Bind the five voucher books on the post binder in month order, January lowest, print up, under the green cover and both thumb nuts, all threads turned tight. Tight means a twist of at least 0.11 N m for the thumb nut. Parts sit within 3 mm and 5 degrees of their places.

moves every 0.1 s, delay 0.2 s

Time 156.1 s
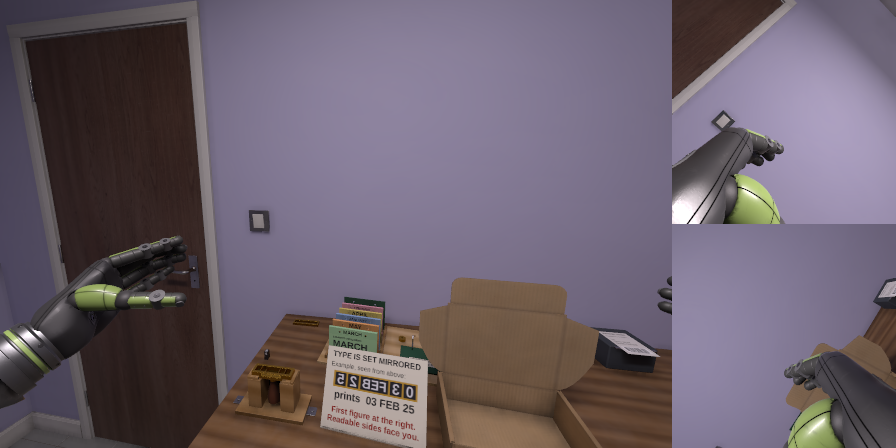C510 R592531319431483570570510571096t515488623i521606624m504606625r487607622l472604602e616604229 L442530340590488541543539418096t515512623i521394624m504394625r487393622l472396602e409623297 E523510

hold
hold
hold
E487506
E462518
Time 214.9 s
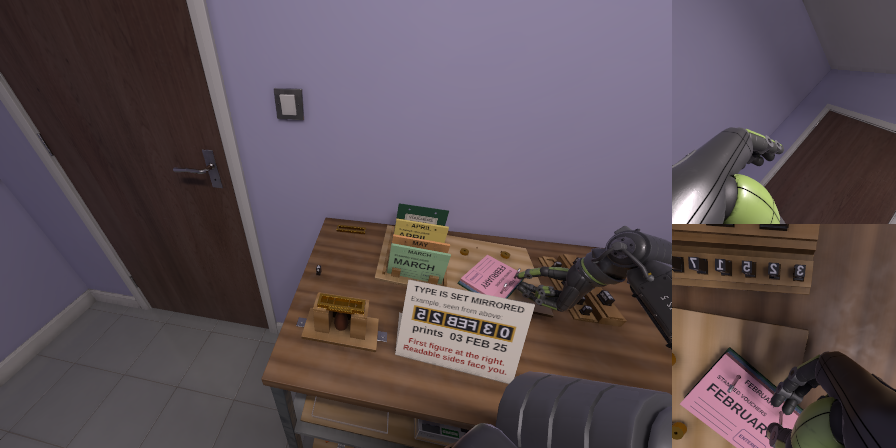C536 R609623363441550564540586469015t515532624i524562625m507562625r490541560l478541555e611588267 L373520247515488598592539491096t515512623i521394624m504394625r487393622l472396602e391614197 E467536

R468486514503471481500r500500502l501500502
R467489513504471480500r500500502
R467490512504470480500r500500502
R467490512504470481500r500500502l500499501e499485522
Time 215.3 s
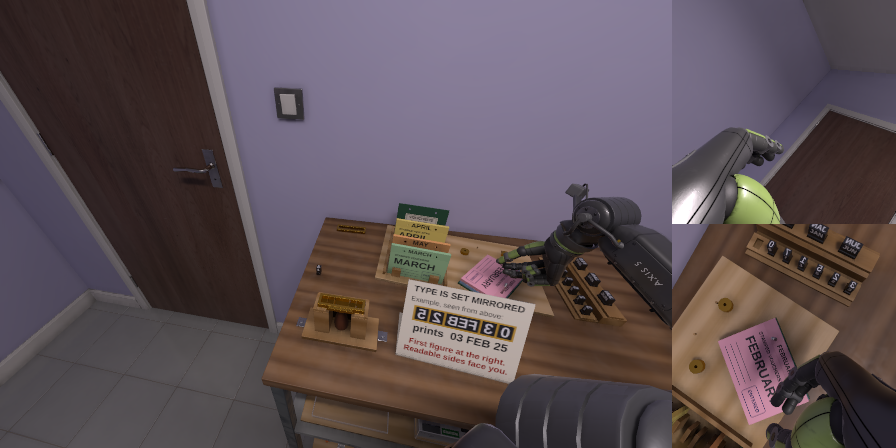C536 R596614368436566539570571497016t515531624i524562625m507562625r490541562l478541557e614580275 L373520247515488598592539491096t515512623i521394624m504394625r487393622l472396602e391613196 E467536

R466489513504471481500r500500502e497487524
R466489513504471480500e496484525
R466490512503471480500r500499501l501499501e494483527
R465491511503471481500r500499501
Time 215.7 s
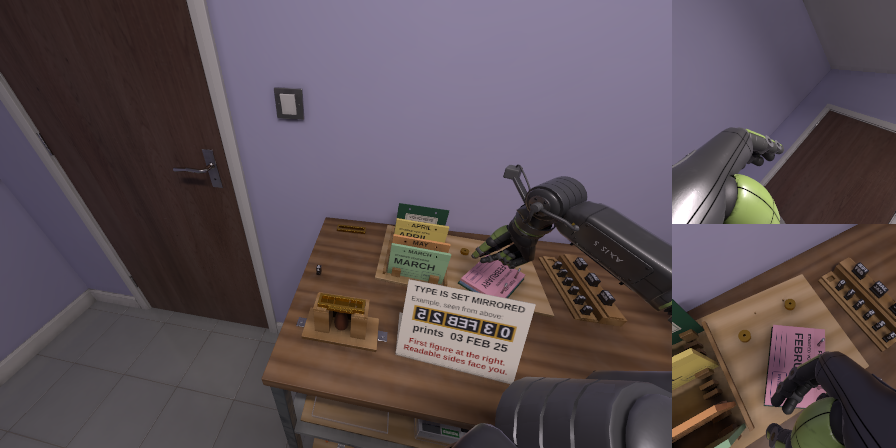C536 R582610372446583516581546536016t515531624i524562625m507562625r490541565l478540559e614573285 L373520247515488598592539491096t515512623i521394624m504394625r487393622l472396602e391613196 E467536

R465493511504471481500
R465494511504471481500
R466497510504471481500
R468499509504473482500
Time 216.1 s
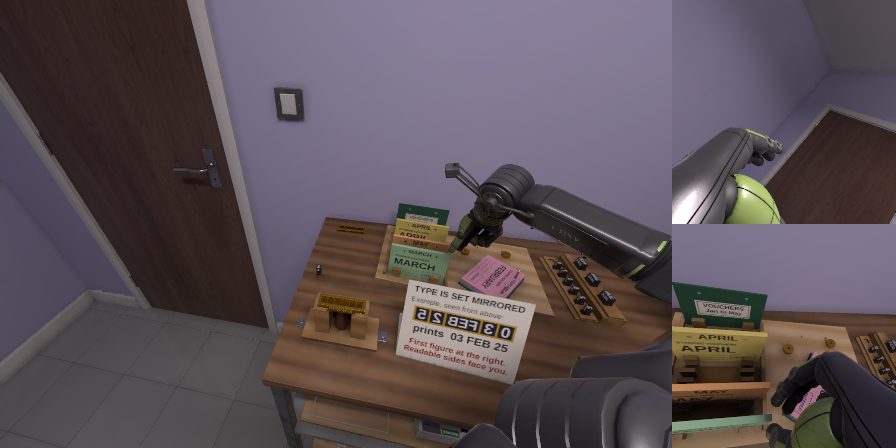C536 R568607377470595501567520572016t515531624i524562625m507562625r490540566l479539560e611565297 L373520247515488598592539491096t515512623i521394624m504394625r487393622l472396602e391613196 E467536

R475499506503479486500
R484499504502486491500
R492499501501493496500
hold
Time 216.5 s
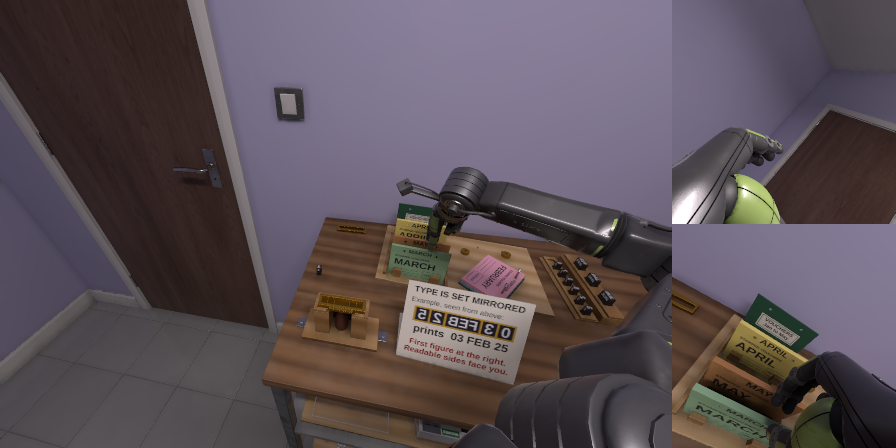C536 R556607381497600499536502593016t515531624i524562625m507562625r490540566l479539560e606559307 L373521247515488598592539491096t515512623i521394624m504394625r487393622l472396602e391613196 E467536

hold
hold
hold
hold
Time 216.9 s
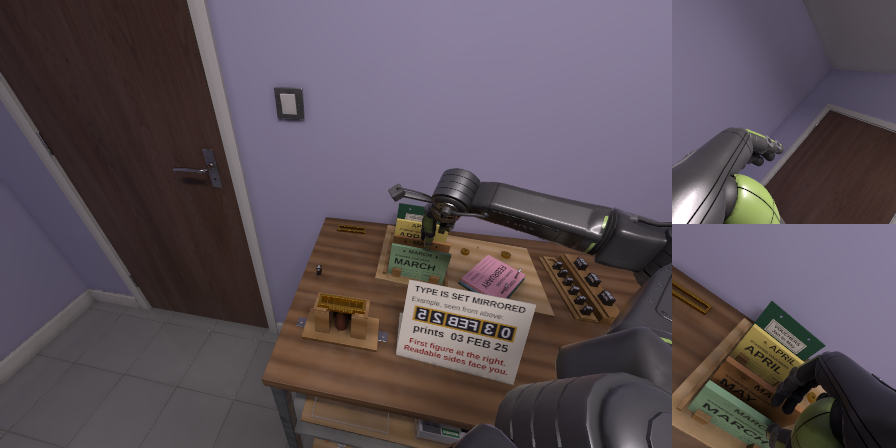C536 R554607382500600500530500595016t515531624i524562625m507562625r490540566l479539560e604558308 L373520247515488598592539491096t515512623i521394624m504394625r487393622l472396602e391613196 E467536

hold
R501499499
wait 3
R500505499
R500512499
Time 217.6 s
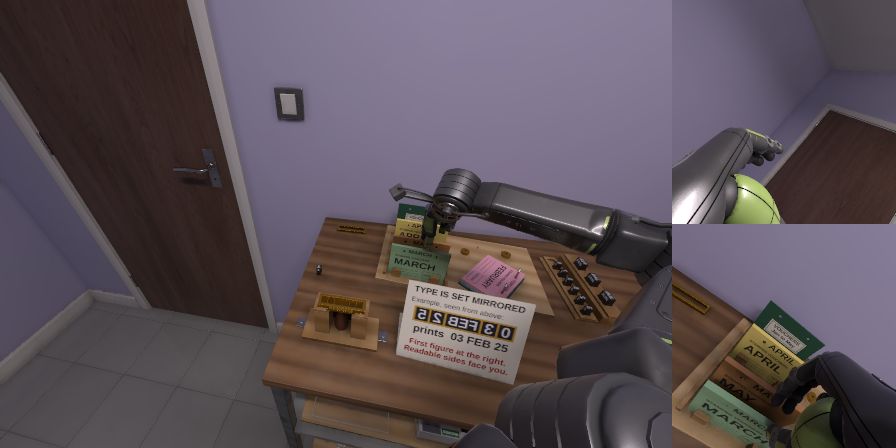C536 R554607382500600500531500595016t515531624i524562625m507562625r490540566l479539560e605559308 L373520247515488598592539491096t515512623i521394624m504394625r487393622l472396602e391613196 E467536

R500516499
R500517499
R500513499
R500508499
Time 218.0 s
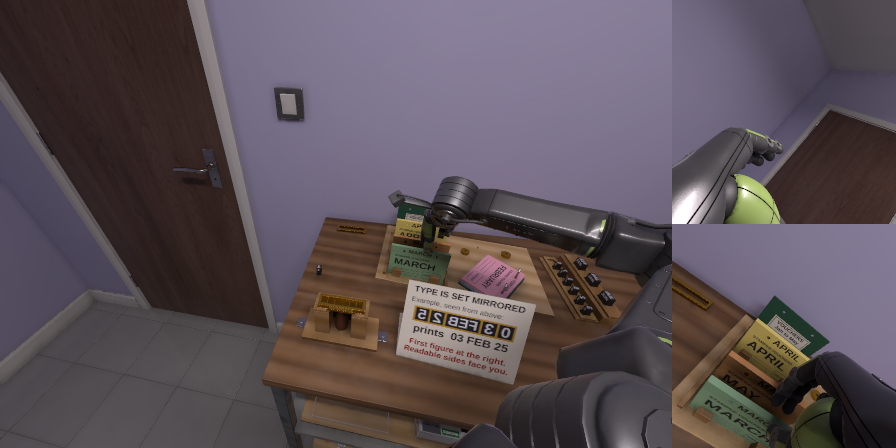C536 R554612382500600500531500595016t515531624i524562625m507562625r490540566l479539560e605559308 L373520247515488598592539491096t515512623i521394624m504394625r487393622l472396602e391613196 E467536

R499503499
hold
hold
Rt500503500i500495500m500496500
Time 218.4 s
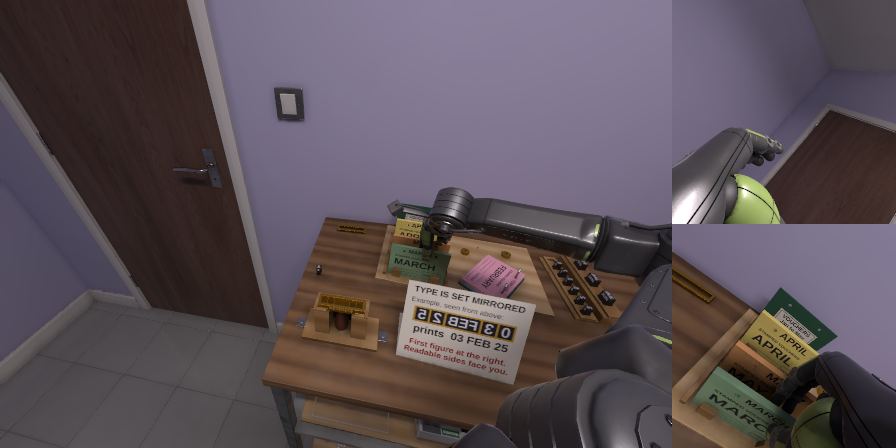C536 R554616382500600500531500595016t515531624i524562625m507562625r490540566l479539560e604559308 L373520247515488598592539491096t515512623i521394624m504394625r487393622l472396602e391613196 E467536

hold
Rt500503501i500495500m500496500
Rt500503501i500495500m500496500
Rt500503500i500495500m500496500
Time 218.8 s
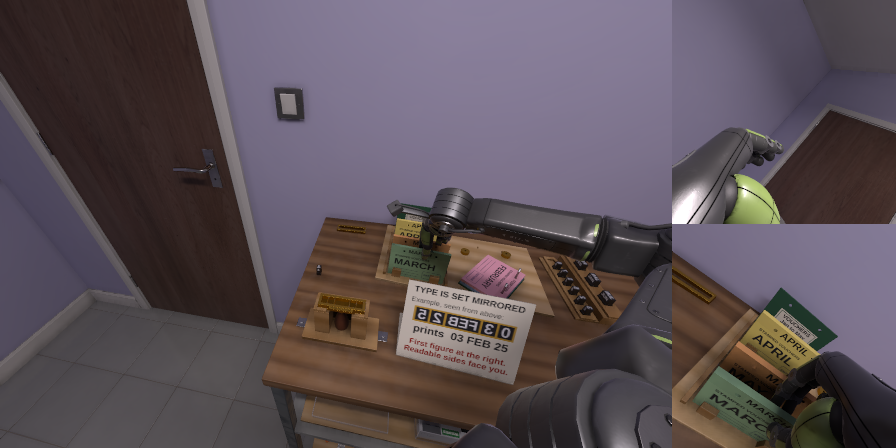C536 R554616382500600500531500595011t515533624i524559625m507560625r490540566l479539560e604559308 L373520247515488598592539491096t515512623i521394624m504394625r487393622l472396602e391613196 E467536

Rt500505500i500494500m500495500
Rt500501499i500500499m500498500
Rt500508498i499495498m499497499r500500499l500500499
R500500499t501516494i498492496m499494496r500500497l500500498
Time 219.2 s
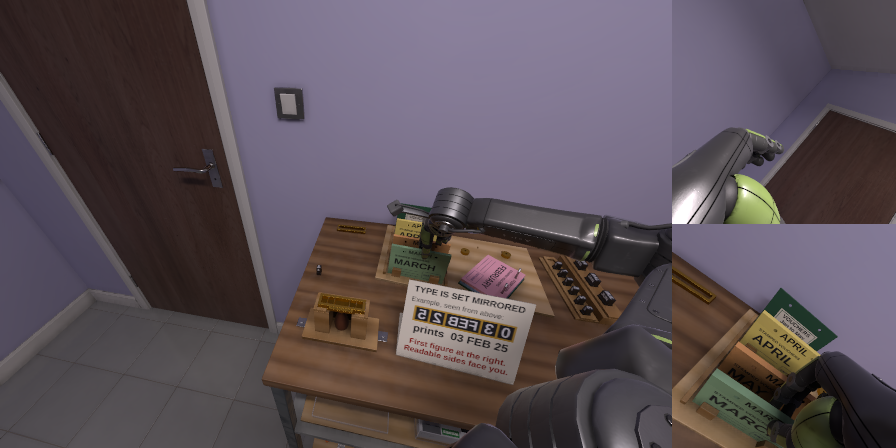C536 R554616382500600500531500595006t515535625i524555626m507556625r490540566l479539560e604559308 L373520247515488598592539491096t515512623i521394624m504394625r487393622l472396602e391613196 E467536

Rt502521492i497489496m499492495l501500497
Rr500500497
Ri497489496m499492496r500500497l501501497
Rr500500497
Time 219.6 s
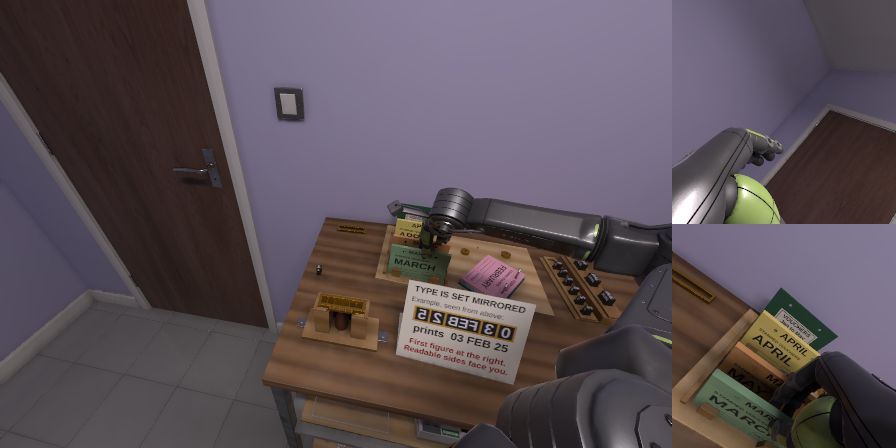C536 R554616382500600500531500595003t515537624i524554625m506555625r490540564l479539558e604559308 L373520247515488598592539491096t515512623i521394624m504394625r487393622l472396602e391613196 E467536

Rr500500497l500500498
Rr500500497l500500498
hold
Rr500501498l500501498
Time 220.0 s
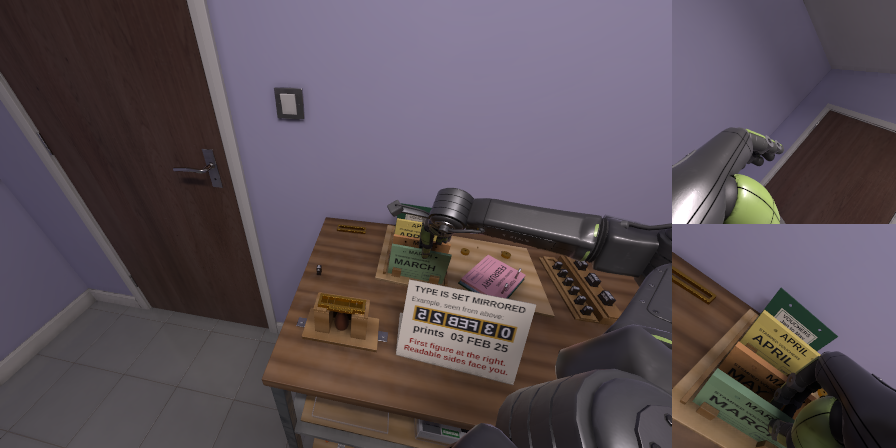C536 R554616382500600500531500595003t515537624i524554626m506555625r490540560l479539554e604559308 L373520247515488598592539491096t515512623i521394624m504394625r487393622l472396602e391613196 E467536

R500497499
R500489499
R501479499r500501499l500501499
R507469497500502502500
R514461494499506505500
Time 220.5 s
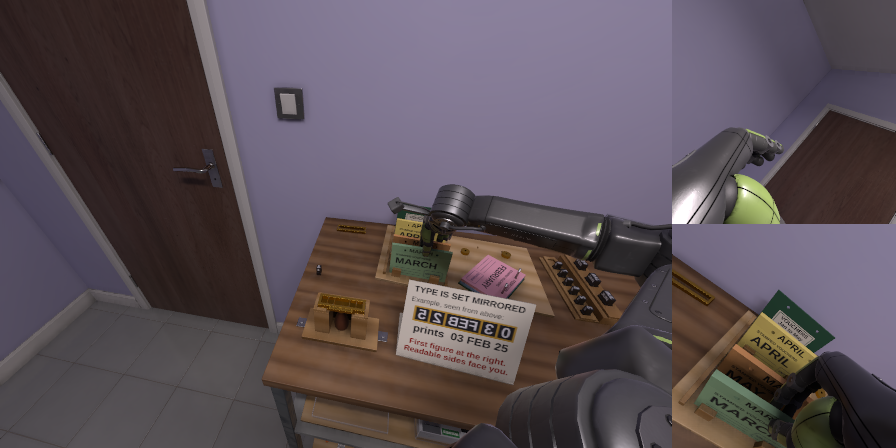C536 R554613381500600500531500595003t515537624i524554626m506555625r490541558l479540552e605559308 L373520247515488598592539491096t515512623i521394624m504394625r487393622l472396602e391613196 E467536

R523460490498512511500r499501499l500501499e509511482
R531464487497519517500
R534475485495524521500
R535487484495527524500
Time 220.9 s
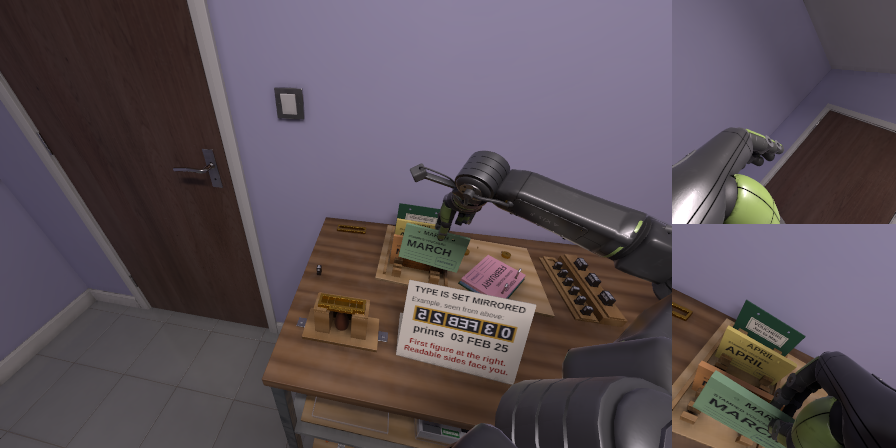C536 R562598378487599499543506590003t515537624i524554626m506555625r490542557l478542551e608561303 L373521247515488598592539491096t515512623i521394624m504394625r487393622l472396602e391613196 E467536

R533498484495528525500
R532506484495528525500e507524470
R530508485495528524500e504526472
R528509485495528524500e502525472
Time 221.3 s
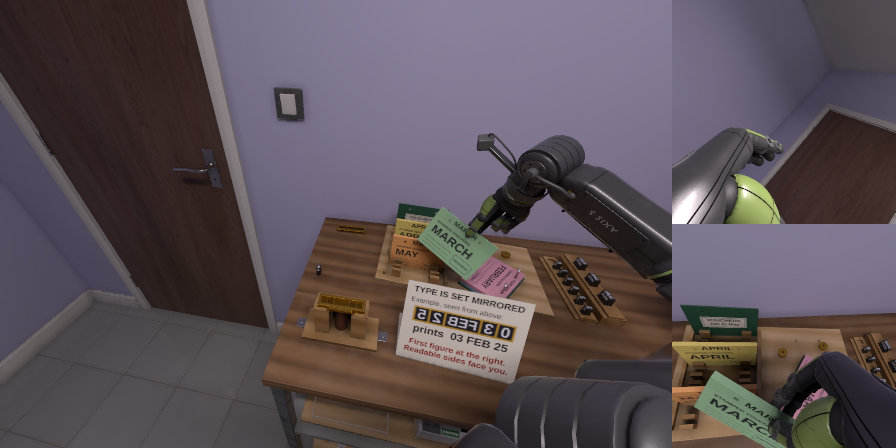C536 R575593372452588505568533565003t515537624i524554626m506555625r490542556l478542551e612569291 L373520247515488598592539491096t515512623i521394624m504394625r487393622l472396602e391614196 E467536

R525510486495528525500e500523473
R522511486495528525500e498523475
R520513488495528525500e496524476
R517515489496528524500e494524475
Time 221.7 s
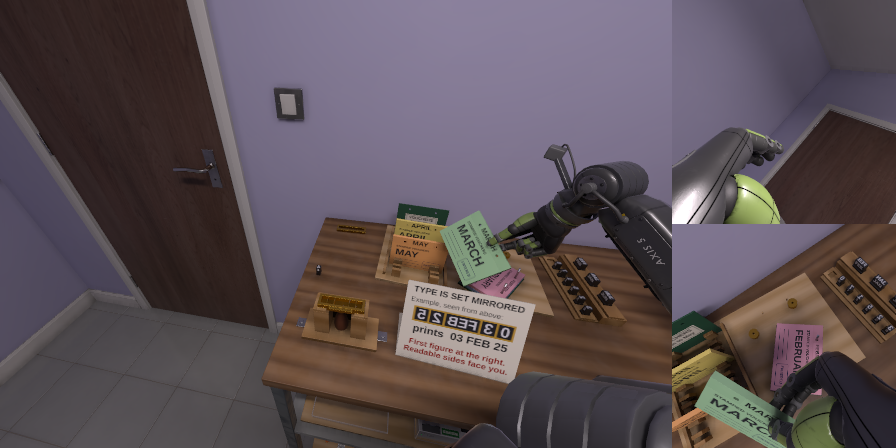C536 R586598366428565525570565531003t515537624i524554626m506555625r490542556l478542551e613580279 L373520247515488598592539491096t515512623i521394624m504394625r487393622l472396602e391614196 E467536

R513518490496528524500e491525477
R509519491495527525500e489526479
R506519493495526524500e487525481
R503517495496524521500e487523483
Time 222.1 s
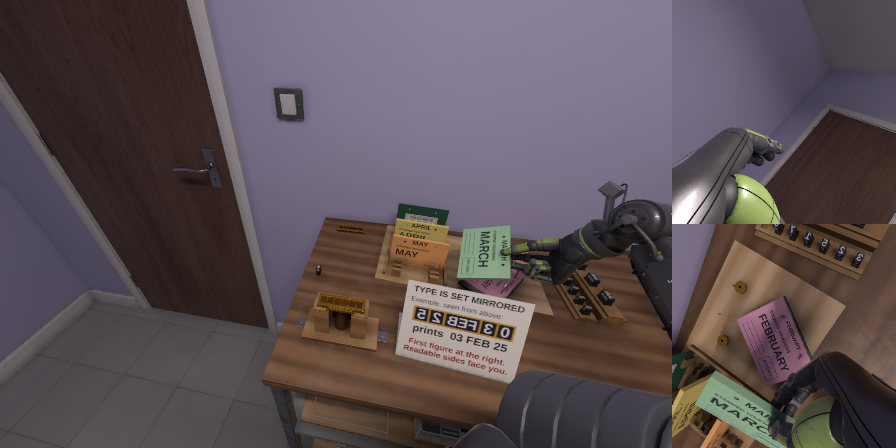C536 R593603363425542550551586503003t515537624i524554626m506555625r490542556l478542551e610591268 L373520247515488598592539491096t515512623i521394624m504394625r487393622l472396602e391613197 E467536

R501512497497518516500e489517488
R499507498498511510500
R499503500499505505500
hold
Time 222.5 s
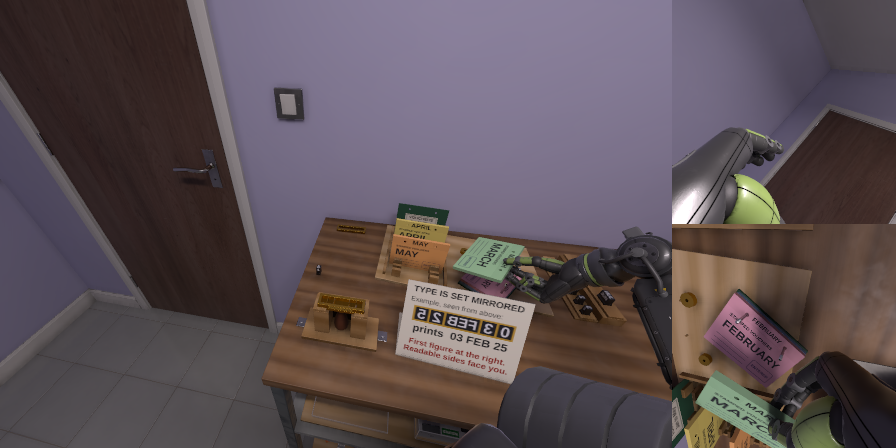C536 R595611361437522574516597484003t515537624i524554626m506555625r490542556l478542551e605601261 L373520247515488598592539491096t515512623i521394624m504394625r487393622l472396602e391614197 E467536

hold
hold
hold
hold
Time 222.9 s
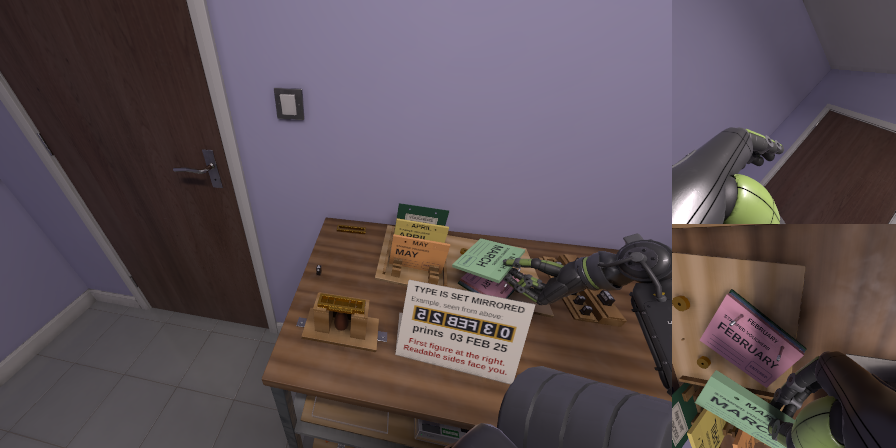C536 R595611361438521576513598483003t515537624i524554626m506555625r490542556l478542551e604602260 L373521247515488598592539491096t515512623i521394624m504394625r487393622l472396602e391614197 E467536

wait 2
R505505503501501500500
R512512506502502501500t502519493i497488495r500501499
R517517508503502502500
R520519509503502502500e495507505
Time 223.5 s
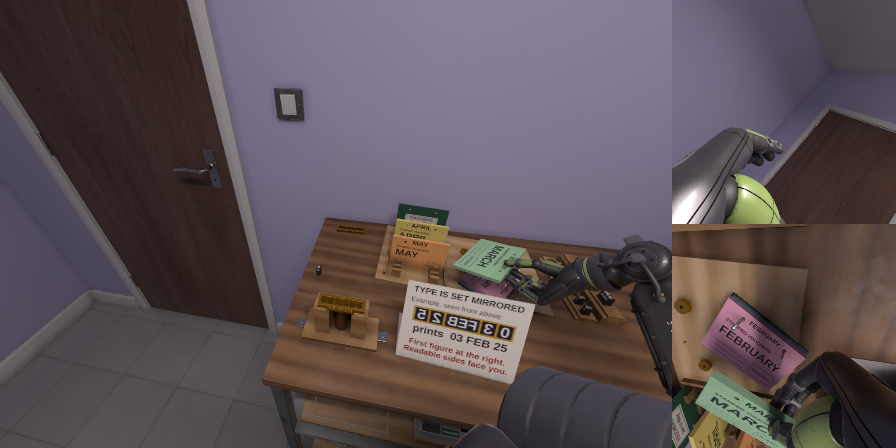C536 R597613362439520577513598484003t515537624i524554626m506555625r490542556l478542551e604602261 L373521247515488598592539491096t515512623i521394624m504394625r487393622l472396602e391614197 E467536

R520520509503502502500e495507507
R517519508e497505507
R511516505501501501500e499502503
R505512502e501499499
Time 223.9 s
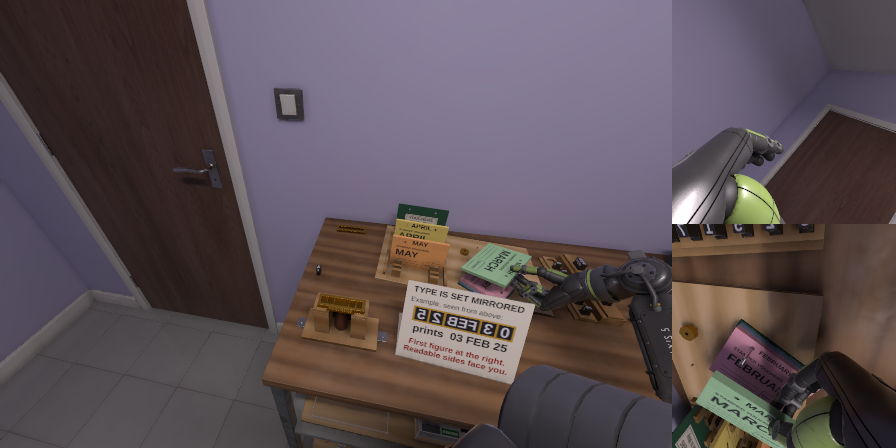C536 R606622366440515579509599488003t515537624i523554626m506555625r490543556l478542551e602605262 L373521247515488598592539491096t515512623i521394624m504394625r487393622l472396602e391614197 E467536

R501508500e502497497
R500504500e503496496
R499502500e504495496
R498502500e504494497
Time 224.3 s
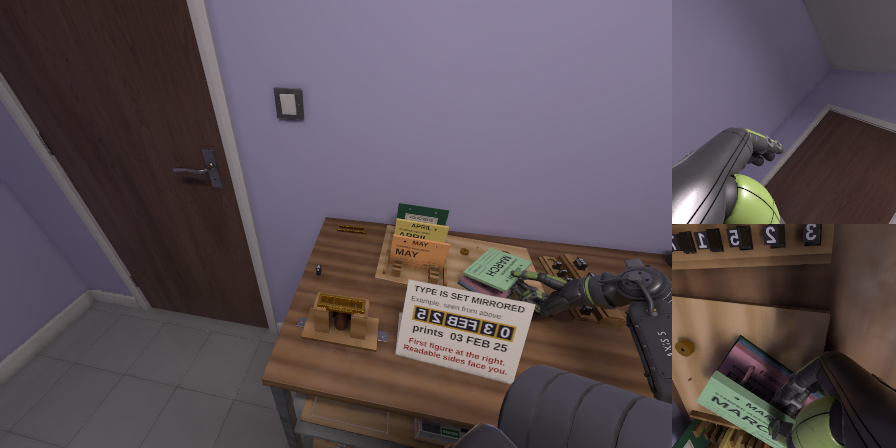C536 R608627367441514579508599489003t515537624i523554626m506555625r490543556l478542551e602604263 L373520247515488598592539491096t515512623i521394624m504394625r487393622l472396602e391613197 E467536

R498502501e503494498
R497502502e503495499
R498504501500500500500e501499499
R499505500e499501499
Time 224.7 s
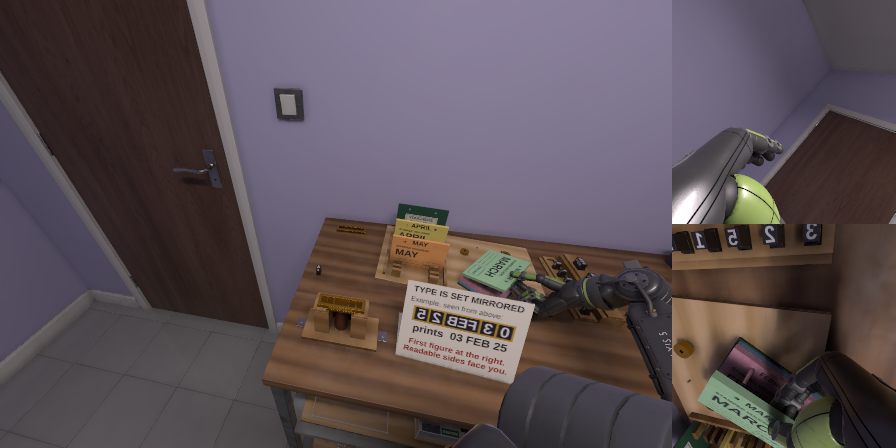C536 R608628367441514579508599489003t515536624i523554625m506554624r490543556l478542551e604602262 L373521247515488598592539491096t515512623i521394624m504394625r487393622l472396602e391614197 E467536

R498504500m500494497
hold
hold
R499500500498500498500t501516495i499492497m500496498
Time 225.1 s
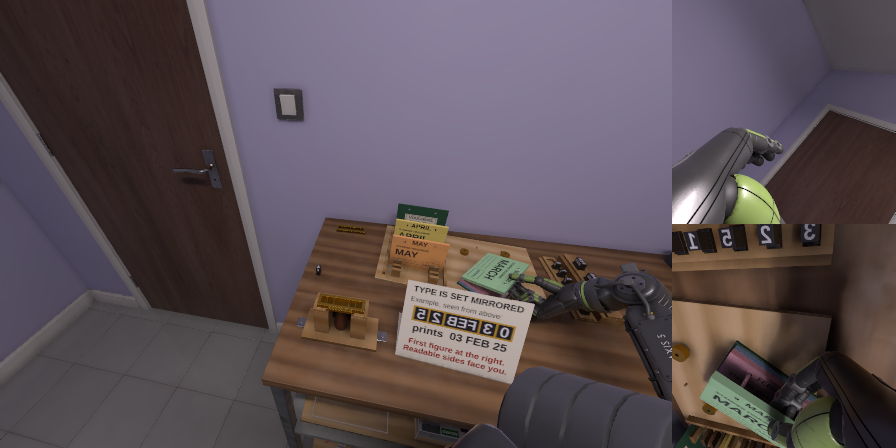C536 R608630367441514580508599489003t515536625i523553625m506554624r490543556l478542551e604602262 L373521247515488598592539491096t515512623i521394624m504394625r487393622l472396602e391614197 E467536

R499500500495500496500t500505498i500497499m500498499
R499500499492499494500t500499500i500501500m500501500
R500500498489499492500t500497500i500503500m500503500
R501500498487499490500t500496500i499506500m500506500
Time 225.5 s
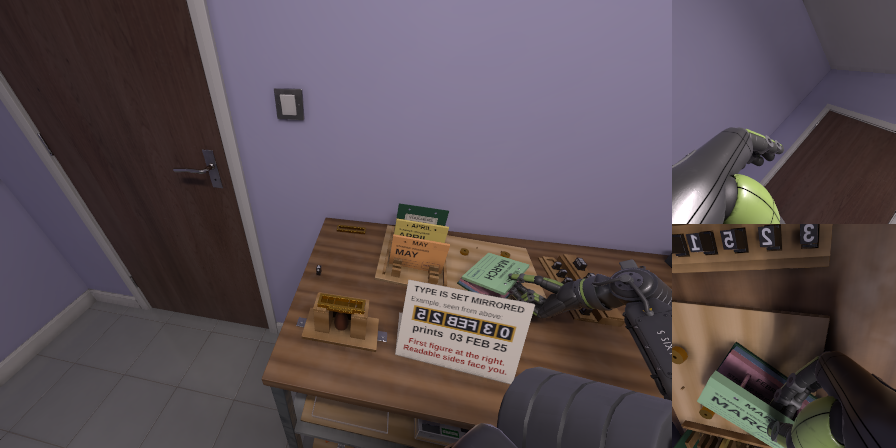C536 R608630367442520579512598484004t515534625i523553625m506554624r490543556l478542551e605600262 L373521247515488598592539491096t515512623i521394624m504394625r487393622l472396602e391614197 E467536

R501501497486499489500i500508500m500507501r500498504l500498504e511480511
R501501497486500488500t500500499r500499503l500499503
R500502498486500489500m500503501r500498507l501498506
R500506499488500491500t499506498r500499504l501500503
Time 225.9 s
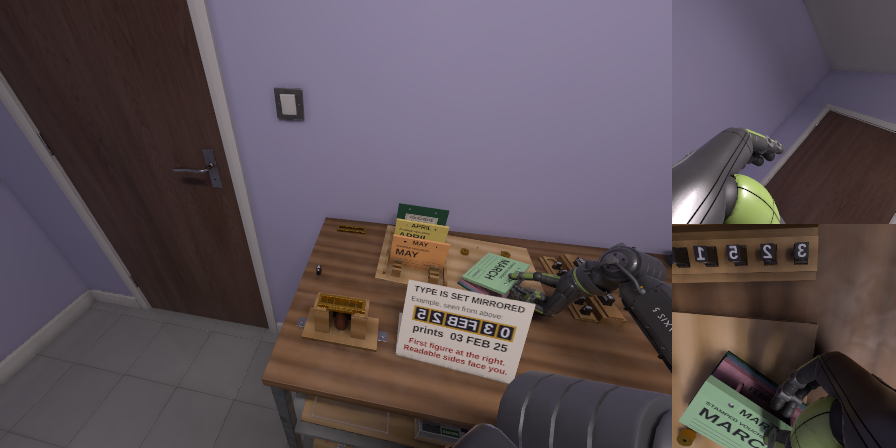C536 R609631366444540573524592469017t515527625i523559625m506559624r490542556l478542551e610592265 L373520247515488598592539491096t515512623i521394624m504394625r487393622l472396602e391614197 E467536

R500510499491500493500t499508498l500500503
R500512499494500496500t499512497r500500502l500500502e500498508
R500506502497500498500t500505499i501500500r500500502
R499502501t500501500r500500502
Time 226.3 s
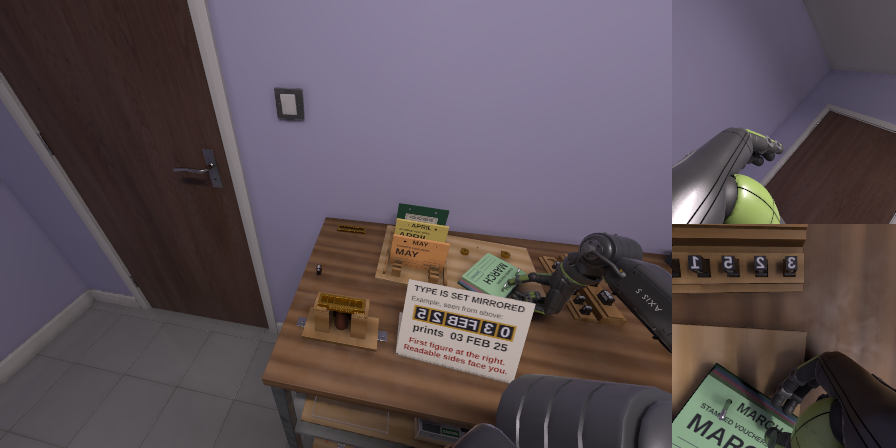C536 R610634364451560563537580453018t515529624i523562625m506562625r490540562l478540557e613584271 L373520247515488598592539491096t515512623i521394624m504394625r487393622l472396602e391613197 E467536

Rt500499501m500503501r500500502l501500501
Rt500499501m500504501r500500502
Rm500505501
Rt501500501m500505502l500499501
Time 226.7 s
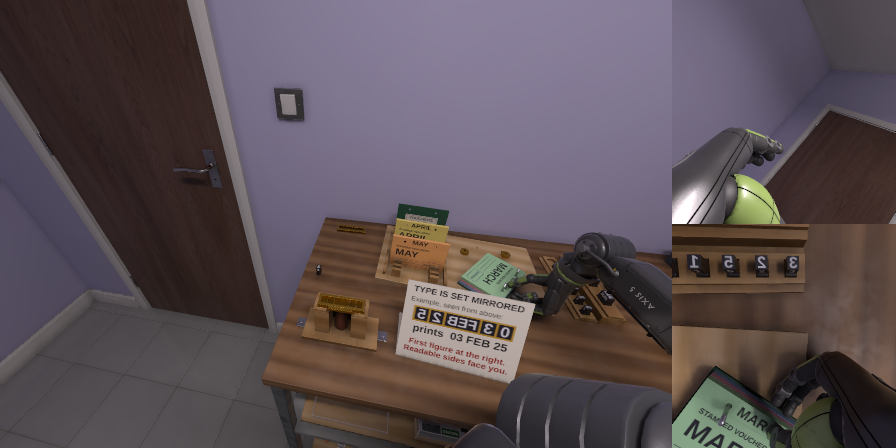C536 R610635365452562562538579451014t515531624i524562625m506559624r490540565l479540558e613585272 L373520247515488598592539491096t515512623i521394624m504394625r487393622l472396602e391614197 E467536

R500498499t501500501i500501500m500507502
R502492496m500507503
R503483495501498499500m500506502
R499470499501492496500t500500499m500501500e503492500
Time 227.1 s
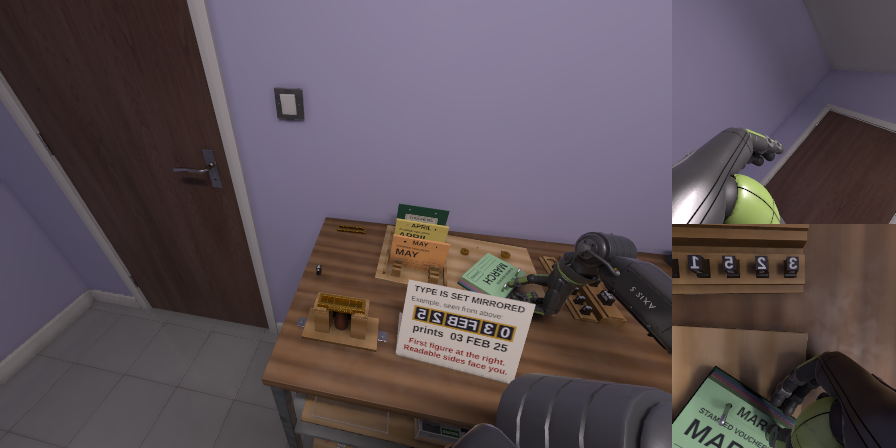C536 R610635364452562562538579451017t515531625i524562625m506562625r490540566l478539560e613584272 L373520247515488598592539491096t515512623i521394624m504394625r487393622l472396602e391613197 E467536

R492463506501485492500m500498499e503487509
R482464518502477487500m500497499e503481520
R474470527503470484500e501479530
R470478532503467483500e498480533
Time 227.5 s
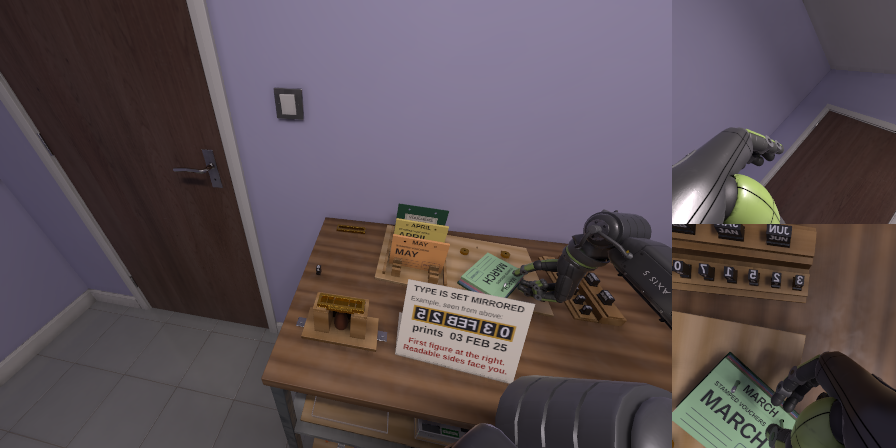C536 R608622365448565555552575460018t515531624i524563625m506565626r490540566l478539560e614581273 L373520247515488598592539491096t515512623i521394624m504394625r487393622l472396602e391614197 E467536

R470485532503467482500e496479532
R470489530503467482500e494480531
R470489530503467482500e491483532
R470489530504467482500
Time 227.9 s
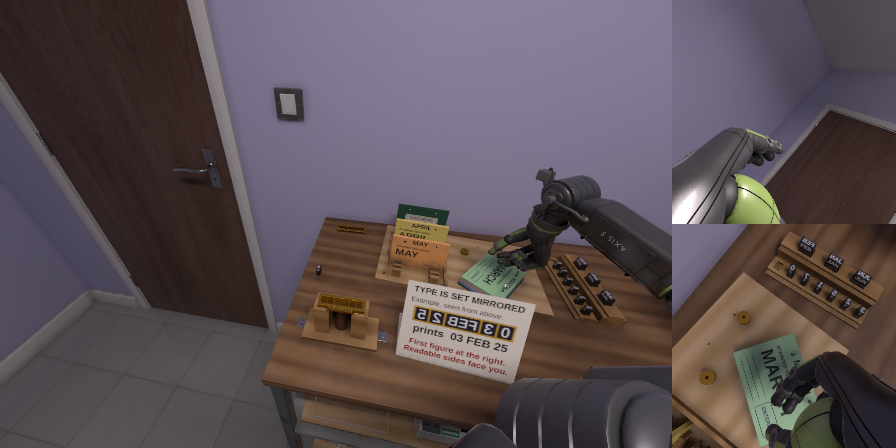C536 R596614377446578531581558497017t515531624i524563625m506563625r490540566l478539560e613571286 L373520247515488598592539491096t515512623i521394624m504394625r487393622l472396602e391613196 E467536

R469488530504467482500
R468489529503467482500
R468489528503467482500
R468491528504467482500
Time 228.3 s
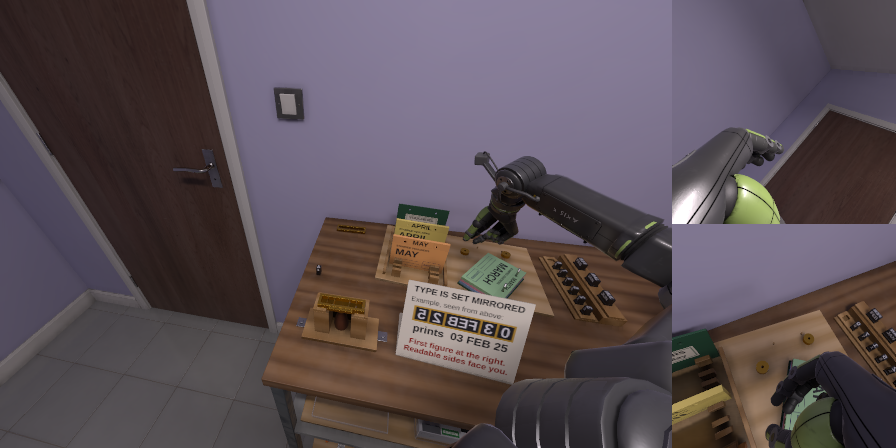C536 R585611389457589512585536538017t515531624i524563625m506563625r490540566l478539560e609563301 L373520247515488598592539491096t515512623i521394624m504394625r487393622l472396602e391613196 E467536

R468493528504467483500
R469495527503467483500
R471497524503470484500
R478498518503477487500
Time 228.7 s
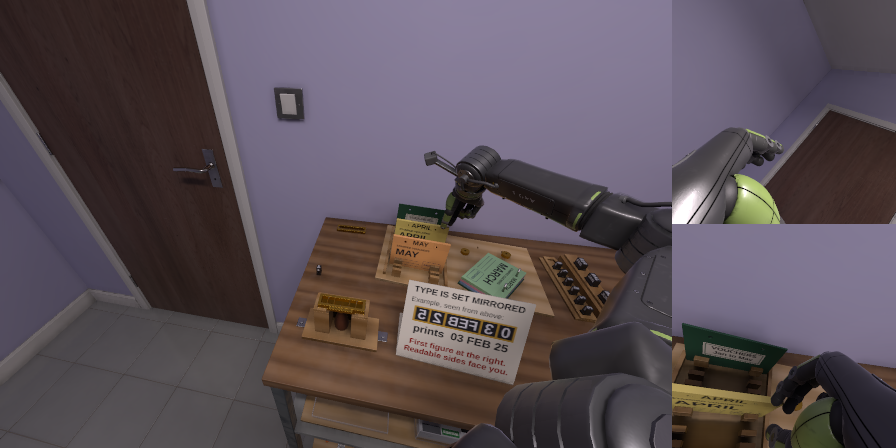C536 R571607403483599499557510581017t515531624i524563625m506563625r490540566l478539560e601556313 L373520247515488598592539491096t515512623i521394624m504394625r487393622l472396602e391613196 E467536

R486499511502485492500
R494499504501493497500
hold
hold
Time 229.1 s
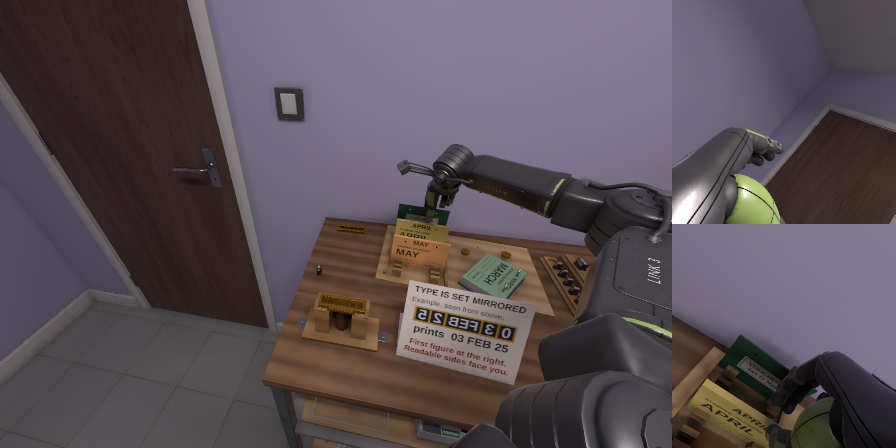C536 R563607410500600499530500595017t515531624i524563625m506563625r490540566l478539560e594553320 L373521247515488598592539491096t515512623i521394624m504394625r487393622l472396602e391613196 E467536

hold
hold
R500498498
hold
R501498498
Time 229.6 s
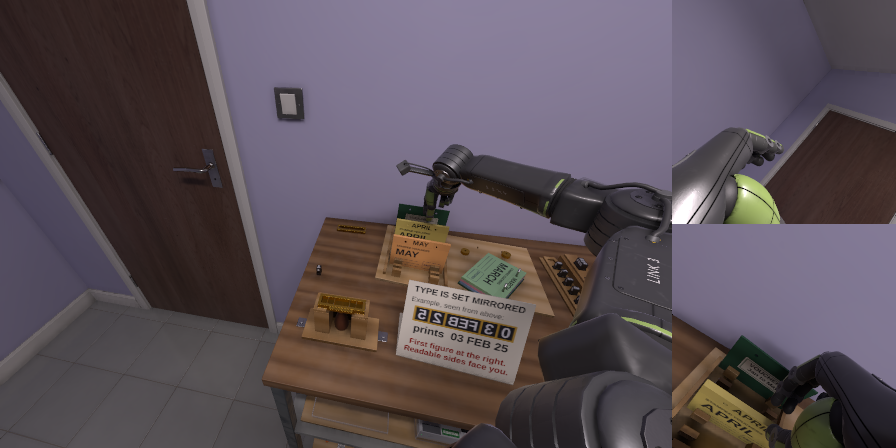C536 R563607410500600500530500595017t515531624i524563625m506563625r490540566l478539560e594553321 L373520247515488598592539491096t515512623i521394624m504394625r487393622l472396602e391613196 E467536

hold
hold
R499505499
R498512499
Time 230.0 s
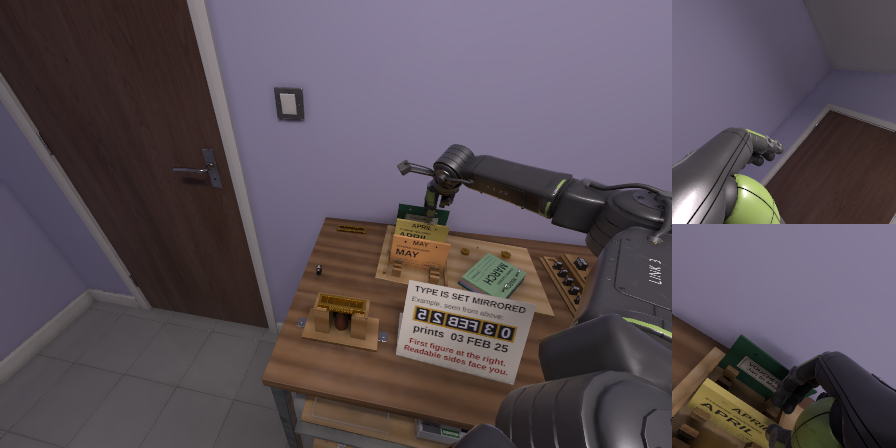C536 R564607410500600500530500595017t515531624i524563625m506563625r490540566l478539560e594553320 L373520247515488598592539491096t515512623i521394624m504394625r487393622l472396602e391613196 E467536

R499515499
R500515499
R500512499e497498502
R499508499
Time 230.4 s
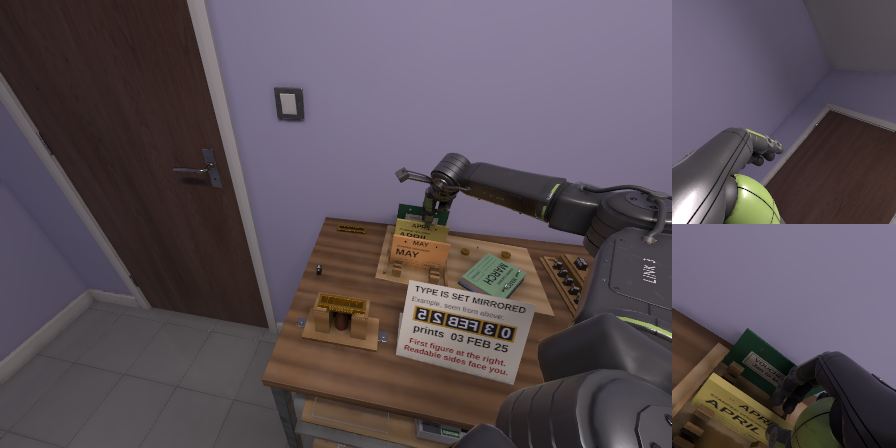C536 R563612410500600500530500595017t515531624i524563625m506563625r490540566l478539560e594554321 L373521247515488598592539491096t515512623i521394624m504394625r487393622l472396602e391613196 E467536

R499502499
hold
hold
Rt500504500i500495500m500495500
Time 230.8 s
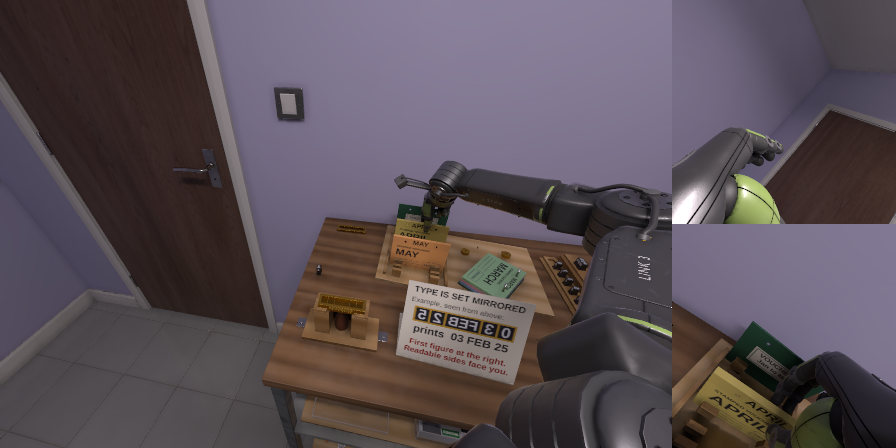C536 R563616410500600500530500595017t515531624i524563625m506563625r490540566l478539560e593553321 L373521247515488598592539491096t515512623i521394624m504394625r487393622l472396602e391613196 E467536

hold
Ri500495500m500494500
Rt500503500i500495500m500494500
Rt500503500i500495500m500494500
Rt500503500i500495500m500494499
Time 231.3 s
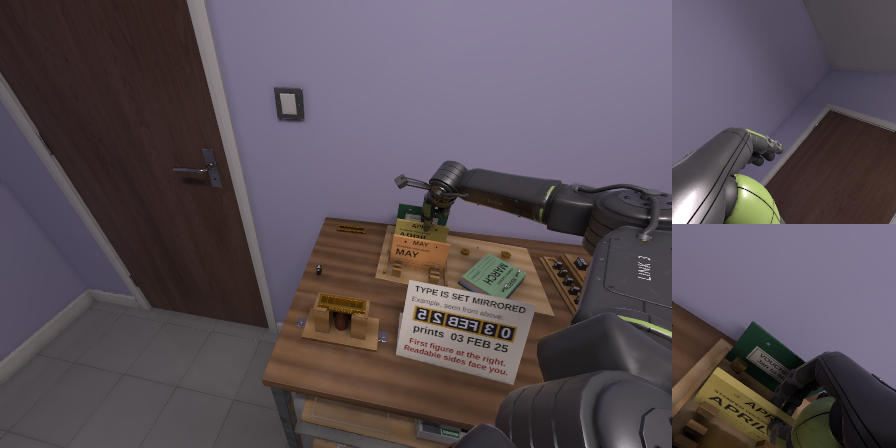C536 R563616410500600500530500595008t515534624i524558625m506558626r490540566l478539560e593554321 L373520247515488598592539491096t515512623i521394624m504394625r487393622l472396602e391613196 E467536

Rt499500500i499498500m500498499
Rt500508497i498496498m500495497r500500499l501500499
Rt501516495i498493497m499492496r500500497l501500497
Rt502520492i498491496m499490495
Rr500500497
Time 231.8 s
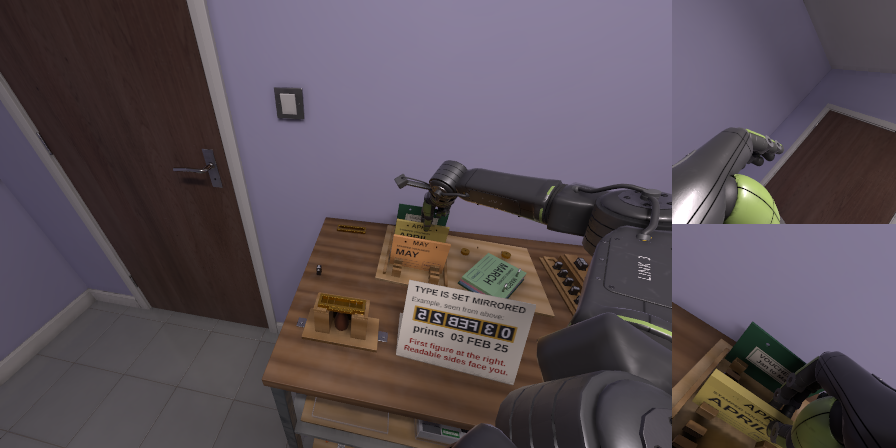C536 R563616410500600500530500595005t515535624i524555626m506555626r490540566l479539560e593554321 L373521247515488598592539491096t515512623i521394624m504394625r487393622l472396602e391613196 E467536

Rt502519493i498490496m499489495r500500497l501500497
hold
Rr500500497
Rr500500497l500500498
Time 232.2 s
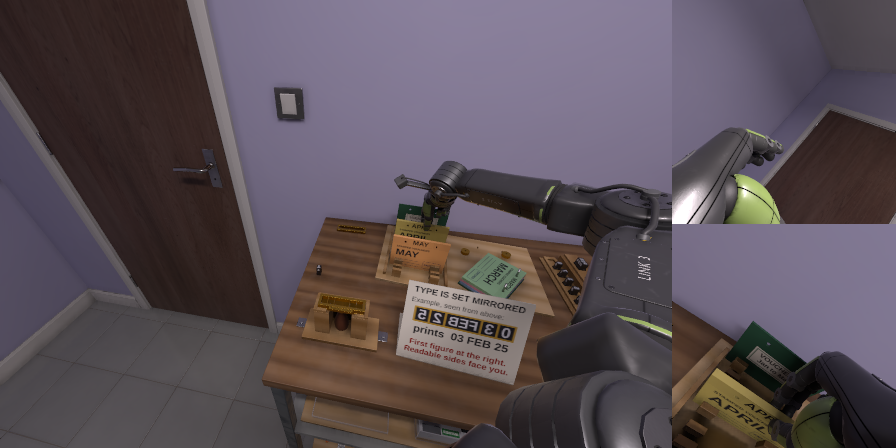C536 R563616410500600500530500595003t515536624i524554625m506554626r490540562l479539556e593554321 L373520247515488598592539491096t515512623i521394624m504394625r487393622l472396602e391613196 E467536

hold
hold
R500488499r500501498l500501498
R500476498501501500500
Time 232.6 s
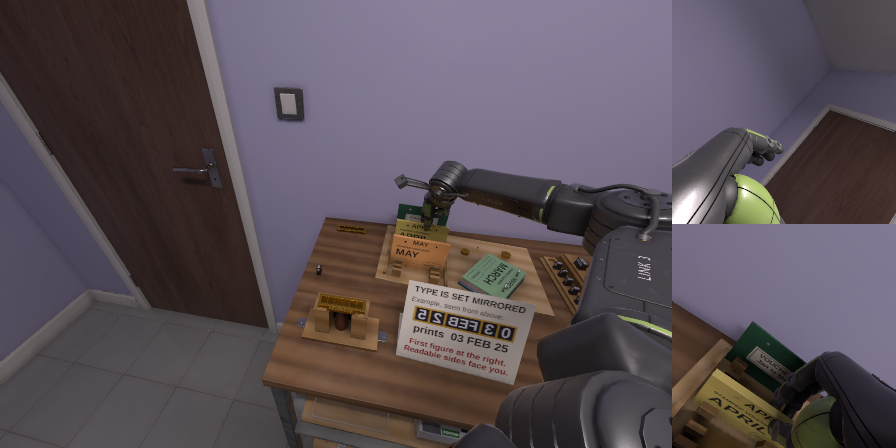C536 R563616410500600500530500595003t515536624i524554625m505554626r490540559l479539553e593554321 L373520247515488598592539491096t515512623i521394624m504394625r487393622l472396602e391613196 E467536

R503462497
R508453494500502502500r499501499l500501499
R515451486498507507500
R521455477497514512500
